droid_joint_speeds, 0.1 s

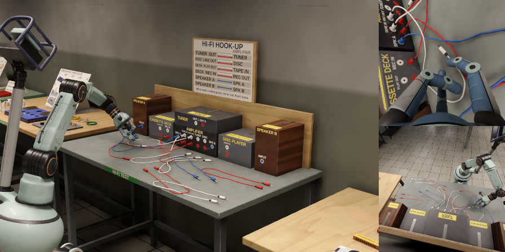R joints -30 23 81 -55 75 -68, 577 108 57, 34 -62 -70, -33 62 -71, 28, tips 0 29 103, 16 9 147, -16 9 147. Torso joints 44. Base. Camera -935 -1950 745, 66 71 -24, 73 -68 0

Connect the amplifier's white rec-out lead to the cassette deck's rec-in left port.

[0.01, 0.01, -0.05, 0.03, 0.09, 0.05, 0.80, 0.000, 0.000, 0.000, 0.000, 0.000, 0.000, 0.000, 0.000, 0.000, 0.000, 0.000, 0.000, 0.00]
